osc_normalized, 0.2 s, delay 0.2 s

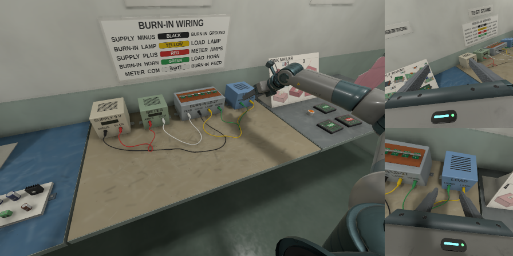R 718 -616 127, 68 -3 -73, -3 -100 0, 69. L 442 519 328, 91 -40 -7, -41 -90 -11, 128. Base. Head -22 40. Camera 132 -32 543, 71 -28 -65, -37 -93 0

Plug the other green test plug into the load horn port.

[-0.128, 0.003, 0.090, 0.000, 0.000, 0.000, -0.20, -0.002, 0.000, 0.001, 0.000, 0.000, 0.000, -1.00, 0.000, 0.000, 0.000, 0.000, 0.000]
